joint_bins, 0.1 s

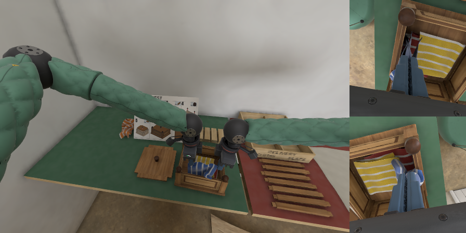R joints 83 68 -99 140 76 -77 2, 498 -257 175, 2 9 -100, -94 33 1, 2. L joints 101 13 -114 118 91 -61 -8, 538 -139 174, -4 -8 -100, 94 -34 -1, 2. Torso joints 753. Camera 149 -16 726, 79 -10 -60, -13 -99 0

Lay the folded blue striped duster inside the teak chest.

125 127 126 125 128 130 126 3 126 126 126 125 129 128 125 5 133
